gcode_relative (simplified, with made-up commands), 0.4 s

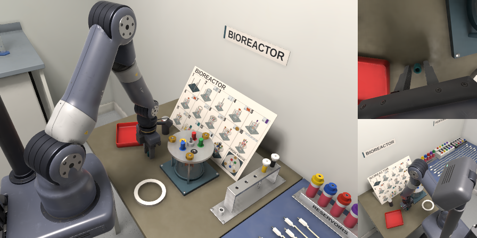R 363 185 15, -1 -1 -100, 17 -98 0, 31. Base. Camera 132 -557 772, 35 72 -60, 91 -42 2

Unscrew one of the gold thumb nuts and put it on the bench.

G91 G1 X2.0 Y-0.7 Z72.0 A0.0 B0.0 C-11.2 S33.6
